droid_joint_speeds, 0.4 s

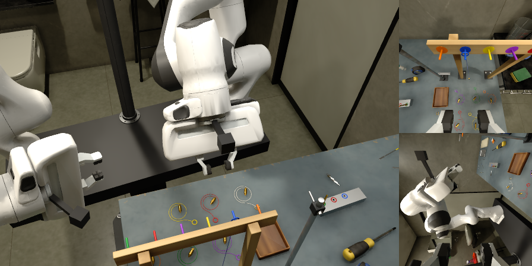R joints 17 -19 -12 134 74 91 -26, 449 -130 413, -23 96 -17, 4 -17 -98, 40. L joints -4 -28 32 133 -1 36 26, 522 101 405, 61 -5 -79, -8 -100 0, 32. Camera 895 -75 970, -62 23 -75, 34 94 0

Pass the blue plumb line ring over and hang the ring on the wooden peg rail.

done
